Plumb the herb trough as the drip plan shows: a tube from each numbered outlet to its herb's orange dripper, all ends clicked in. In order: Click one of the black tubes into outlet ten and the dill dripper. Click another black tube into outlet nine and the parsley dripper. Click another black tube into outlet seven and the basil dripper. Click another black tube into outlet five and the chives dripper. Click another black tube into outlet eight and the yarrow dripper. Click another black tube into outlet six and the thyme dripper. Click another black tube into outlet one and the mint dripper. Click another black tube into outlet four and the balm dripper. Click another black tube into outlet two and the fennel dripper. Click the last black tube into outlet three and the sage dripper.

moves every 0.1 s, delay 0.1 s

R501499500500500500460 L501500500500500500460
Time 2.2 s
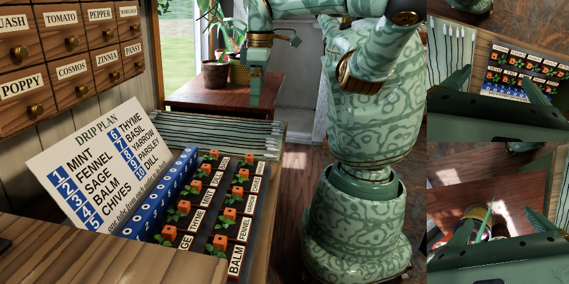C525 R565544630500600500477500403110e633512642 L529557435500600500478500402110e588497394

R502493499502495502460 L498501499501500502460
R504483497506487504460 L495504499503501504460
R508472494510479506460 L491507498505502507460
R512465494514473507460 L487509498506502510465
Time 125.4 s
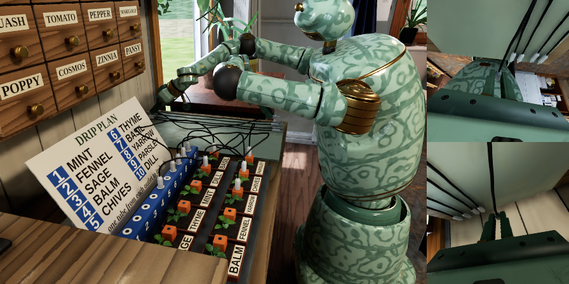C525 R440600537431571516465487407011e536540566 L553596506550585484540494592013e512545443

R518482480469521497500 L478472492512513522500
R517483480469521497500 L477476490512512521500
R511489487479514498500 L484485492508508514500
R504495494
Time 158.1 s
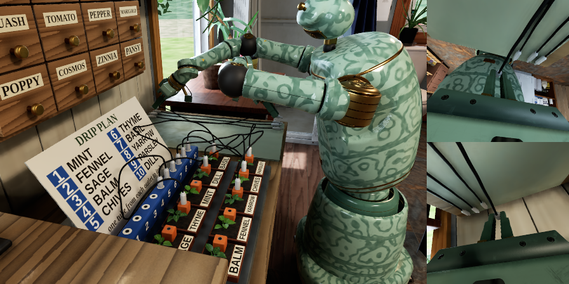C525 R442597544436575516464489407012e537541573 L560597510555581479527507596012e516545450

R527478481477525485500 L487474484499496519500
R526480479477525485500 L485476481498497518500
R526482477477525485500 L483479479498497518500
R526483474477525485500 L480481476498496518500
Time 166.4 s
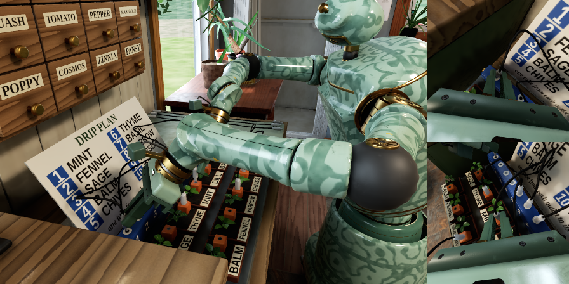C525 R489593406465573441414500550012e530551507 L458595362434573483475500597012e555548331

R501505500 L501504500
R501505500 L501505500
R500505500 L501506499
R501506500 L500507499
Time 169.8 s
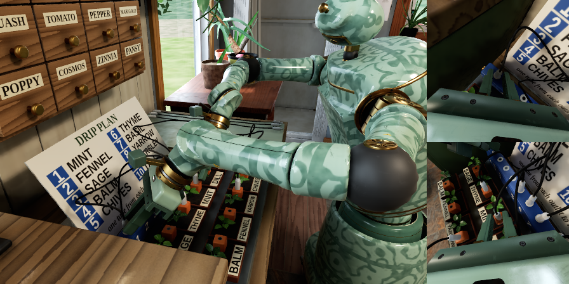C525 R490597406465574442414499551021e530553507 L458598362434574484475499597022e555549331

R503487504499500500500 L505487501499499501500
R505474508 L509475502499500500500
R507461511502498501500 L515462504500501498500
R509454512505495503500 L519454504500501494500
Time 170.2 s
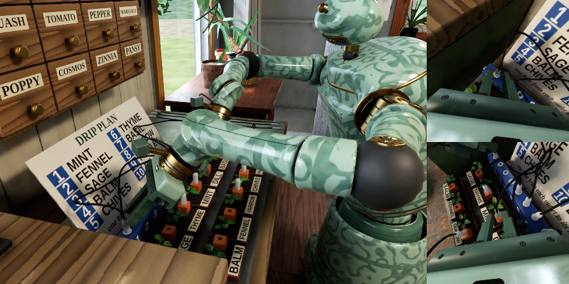C525 R491590408466573441414500550021e530550509 L460591363434574483475500597022e556547330

R510456510510491505500 L520455504500502489500
R510463507513489506500 L518463505501504485500
R508475501512490505500 L515475504501504487500
R506484498508493503500 L512484502500503491500e500484505
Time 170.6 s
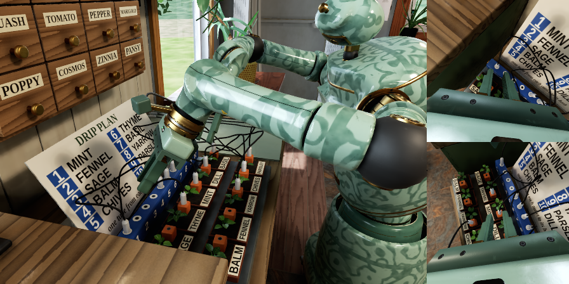C525 R495573412467579448408487538021e533536510 L468574364446583486479503598022e558540331

R503493499504496502500 L507492501500501495500e499492503
Le499496502
hold
hold
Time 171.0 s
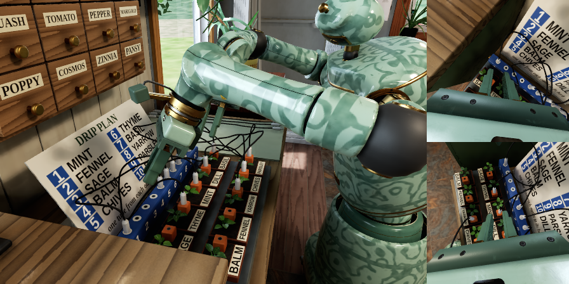C525 R496570411468581451407483533021e534532507 L470571364451586486481504598022e558536332

B500499500
B500490497
B499475493
B499460489
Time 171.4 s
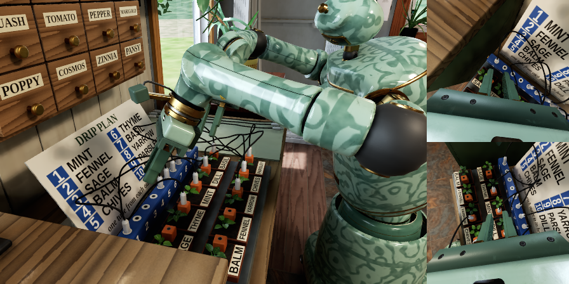C525 R496571414468581451407483533021e535532509 L470572367451586487481504598022e557536334

B499450486
B498446486
B498448486
B499456488
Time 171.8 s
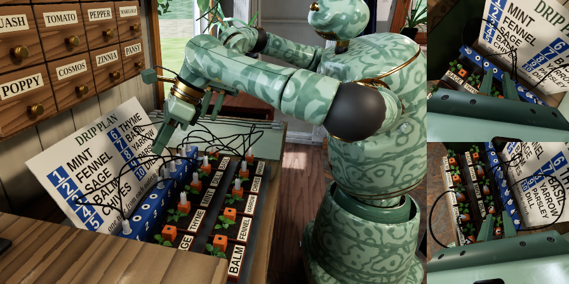C525 R497571442466581452409483537021e539532533 L470571396451586489485505599022e555536357

L500500499 B499469491
B500485496
hold
hold
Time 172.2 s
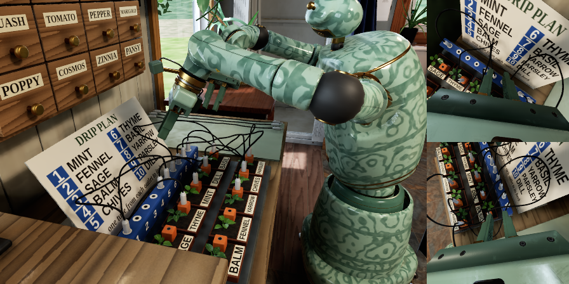C525 R498570455465581453409483539021e543532549 L469571410450586489487505599022e554536373

hold
hold
hold
hold
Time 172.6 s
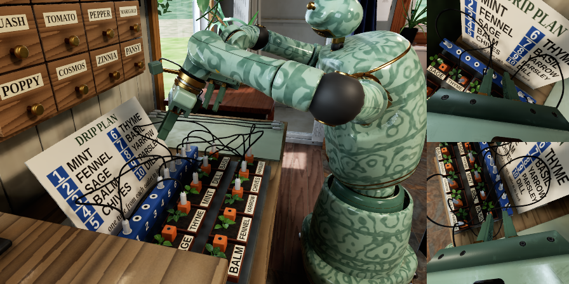C525 R498570456465581453409483539021e543532549 L469571411450586490487504599022e554536373

R497503509501499501500 L511499510500500499500
R494506519503498501500 L522499522500501498500
R490510530505496502500 L532499535500501497500
R486513537506494503500 L539499542500501495500
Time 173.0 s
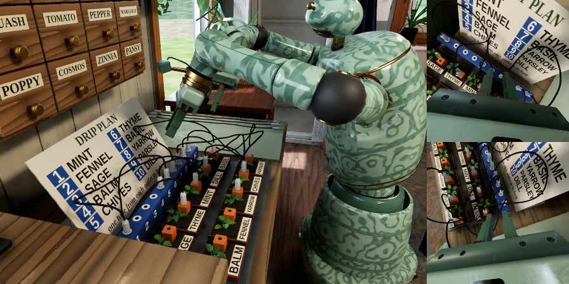C525 R496572461465582455409481536021e542532551 L475571416452587490488505599022e555535372

R483514542508493503500 L544499547499502494500
R482514543510492503500 L546501549499502493500
R482514543511491504500 L546502550500502491500e486482520
R481515544512490505500 L546502550500502490500e484481524
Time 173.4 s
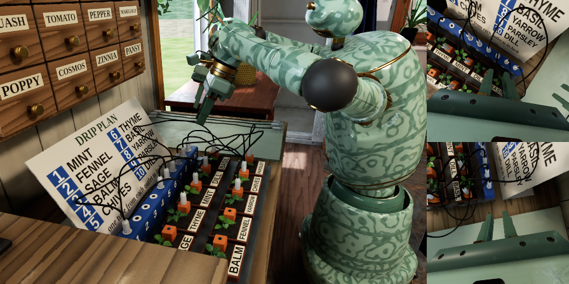C525 R489579478466586461406473523021e542534562 L494572436459591490490506599022e552531376

R480514544514489506500 L546502551500502490500e481483528
R478514545516487506500 L546504551500503488500e478485534
R477513545517485507500 L546505551500503487500
R476513546519484507500 L546506552500503486500
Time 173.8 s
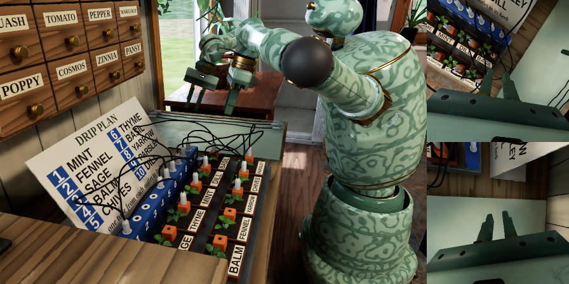C525 R480585497465590473407463499021e543534569 L513573456472596490494508599022e545523388

R475512546521483508500 L545507552500504484500
R473511545523481509500 L544508552500504482500
R471511545525479510500 L543510553500505481500
R471511544526478511500 L541511552501505480500
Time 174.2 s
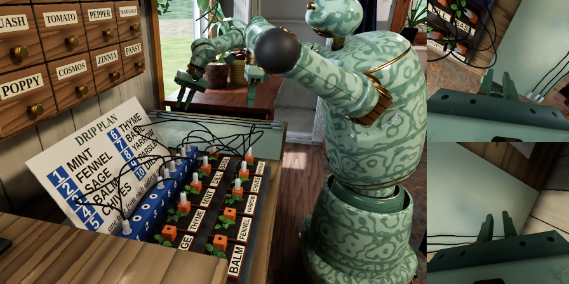C525 R468591519459591494419460458021e544534571 L534577481497599489503511599022e532522413

R470510543527477511500 L539512550501505479500
R470509540527477511500 L536513547500505478500
R470508537527477511500 L533516544500505477500
R470508536527477511500 L531518542501505476500
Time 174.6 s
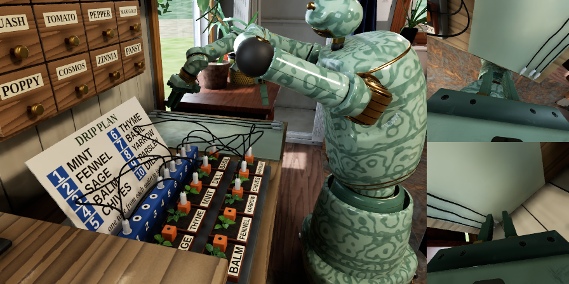C525 R457595535447584511441472425021e544535571 L548582498522597487512510599022e526528430

R468508535526477511500 L528522541501506474500
R466508533524479511500 L526526539500506472500
R466509529516486507500 L521531534500506472500
R469509523508494504500 L516533526501505475500
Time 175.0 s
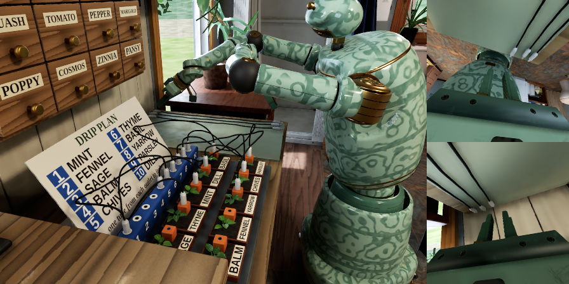C525 R441599552431570520471499404021e542542571 L560594516559578482524504597022e523549453

R478507514 L510528515501503484500
R487505506 L506520507501501492500
R495501501 L503511502
R498501499 L501505501
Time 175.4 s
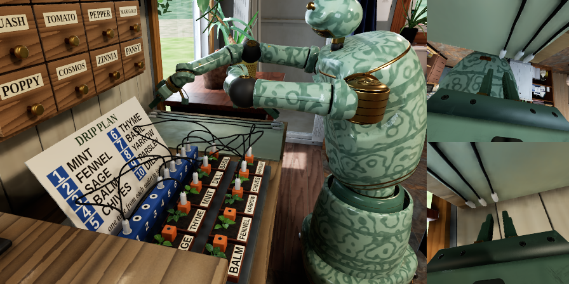C525 R435602556430568520473501404021e540548568 L563603519570568480528500596022e524558458

L500502500500500500500
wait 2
L501499500
L501500500
R500503500 L501503500
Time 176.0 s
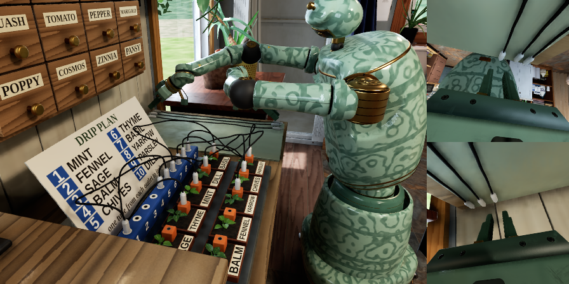C525 R434602556430568520473500404021e540549567 L563604520570568480528500596022e524559458

R500508500 L502508500
R500514500 L502514500
R500518501 L502518500
R500518500 L502519500
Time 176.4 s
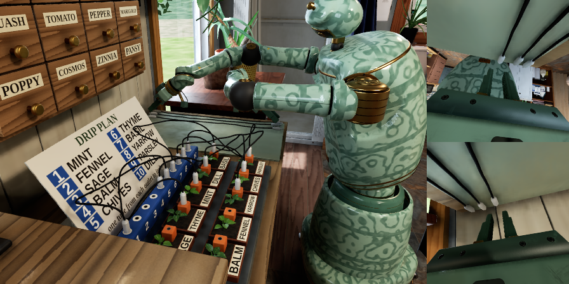C525 R434606556430568520473500404021e540553567 L564608520570568480528500596022e524562458

R501516500 L501517500
R501511500 L501512499
R501507499 L501507500
R501503499 L501503500
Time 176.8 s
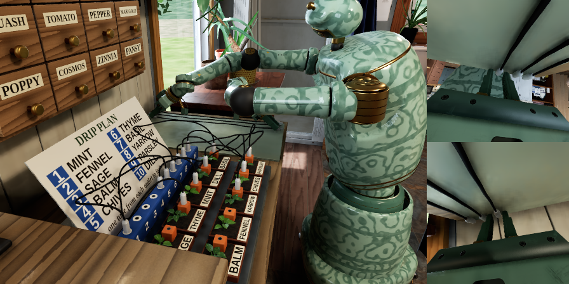C525 R434612556430568520473500404021e539556566 L564614519570568480528500596022e525565458

L501501500
hold
hold
R500500500500500499479 L500500500500500500479
hold
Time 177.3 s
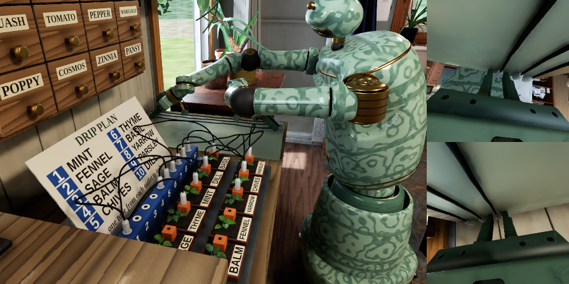C525 R434613556429568520473501404021e539556565 L564615519570568480528500596021e525566459

hold
L501500500
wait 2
R505489499 L500489499
R510477496498501501500 L498476498501500501500
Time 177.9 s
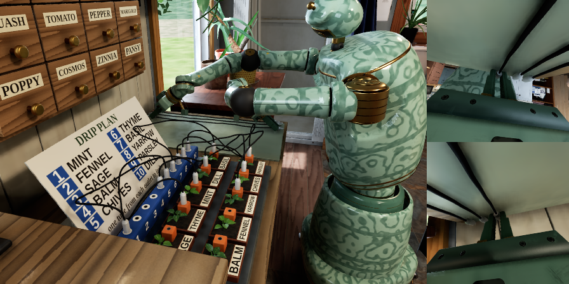C525 R434613556430568521472501404011e539557565 L564615519570568480528500596012e525566459

R517464492492510502500 L496464496503500506500
R523461488485520503500 L495460493506500511500
R524463485480526503500 L492462490508500514500
R524468483478529503500 L491467488509500515500
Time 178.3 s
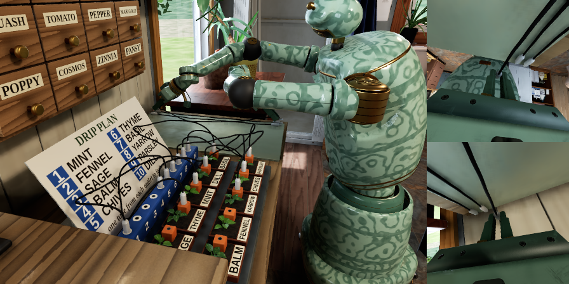C525 R440601553431568523460489409011e541544570 L562602518565575483528497596012e523556454

R523473482478530504500 L490472487509500516500
R522475482478530504500 L488475487509500516500
R521478482478530504500 L487477486509500516500
R521480481477530504500 L486479485509500516500
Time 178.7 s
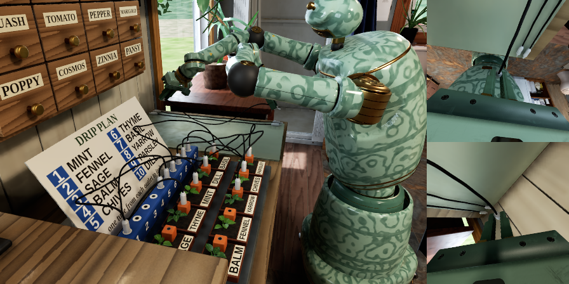C525 R450589546437572528429460442011e544535569 L557590513546589495529490595012e522544443

R520481481478529504500 L484481483509500516500
R519482481478529504500 L483481482508500516500
R518484481478529504500 L481483481508500516500
R518485482478529504500 L479484480509500516500
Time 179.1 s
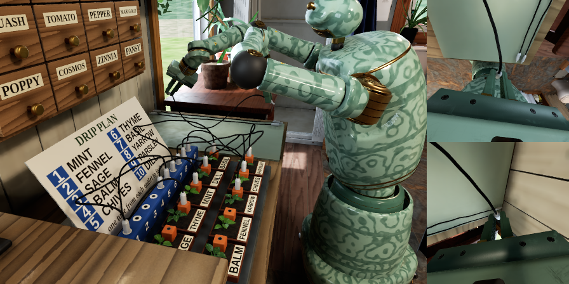C525 R458581538444577530418443492011e545529566 L550582506524597508532484593012e524535430

R517486482478530504500 L476485477509499516500
R516486481478530504500 L475485476509499516500
R514487481478529504500 L472487474509500516500
R513488482478529504500 L468488471509500516500
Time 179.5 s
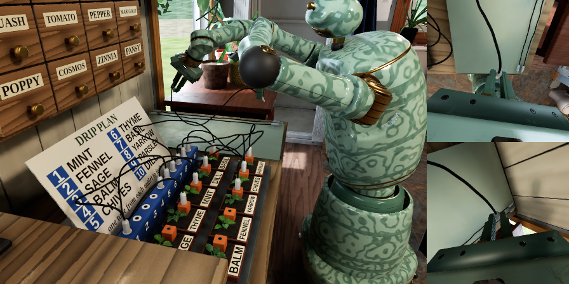C525 R465575530450583527430444545011e545527564 L540575497501598522536479591012e528531413

R512489483478529504500 L463489467509499516500
R510490483478529504500 L459489464509499516500
R506491485479527504500 L454491461508500516500
R503493488481525504500 L451493459507500515500
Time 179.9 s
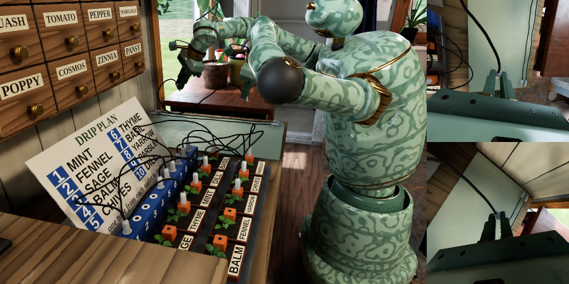C525 R469571522454587519462461584011e546526563 L524570484480591536541475588012e536535393

R500495491485520503500 L453496461506499512500
R499496494489515502500 L458498466505499509500
R498497497493510502500 L468499474503499506500
R498498498495506501500 L478499482502500504500
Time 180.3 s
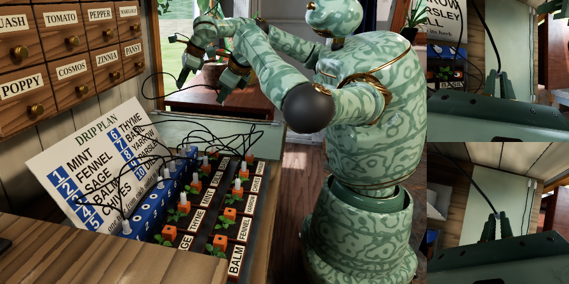C525 R470569518455588513491481598011e545527562 L504569468465583544545474585012e546543377

L489499491
hold
R501500501500500501500
hold
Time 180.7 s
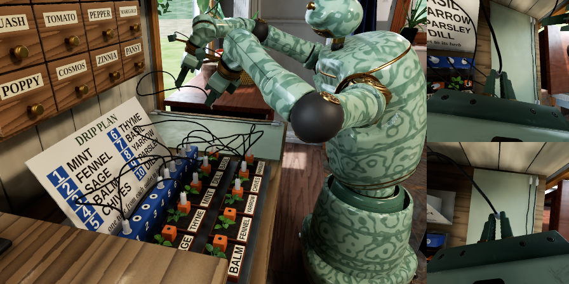C525 R469568517455588512497485599011e545528562 L498569463462581546546474585012e548545375

R500499500
hold
hold
hold
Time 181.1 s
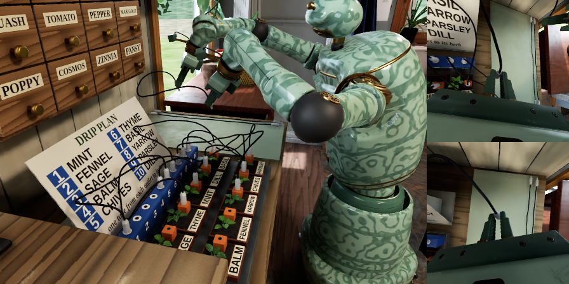C525 R469569517454588512497485599011e545528562 L498569463462581546546474585012e548545375

hold
L501499501
hold
L501499501
hold
